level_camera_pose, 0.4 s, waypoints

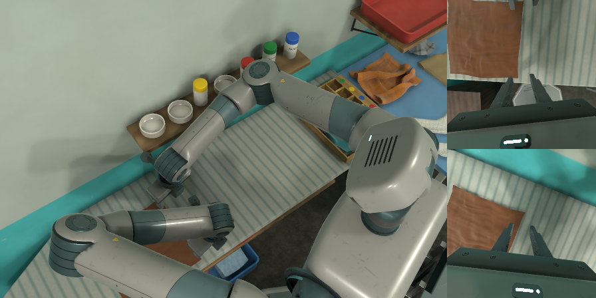R -156 1238 666, -15 98 15, 68 -1 73, 45. L -37 1237 511, -15 98 14, 68 0 73, 46. Base. Camera 1312, 1 82 57, 100 -2 0
R461810417485598515568499573045 L491809378485598514568500573046 B500500500

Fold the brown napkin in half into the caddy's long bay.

R436817403488598517581500559045 L463817363488598517581500559046
